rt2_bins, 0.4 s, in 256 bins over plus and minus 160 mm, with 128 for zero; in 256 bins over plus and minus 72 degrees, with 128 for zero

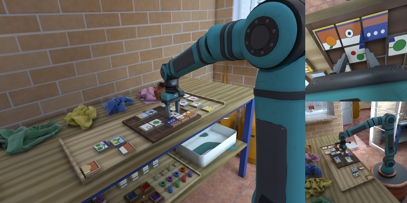R 648 -153 43, 0 0 -100, -8 100 0, 53. Camera -20 380 457, 79 -49 -37, -55 -83 -9

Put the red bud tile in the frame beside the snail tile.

0 128 128 128 128 128 127 97
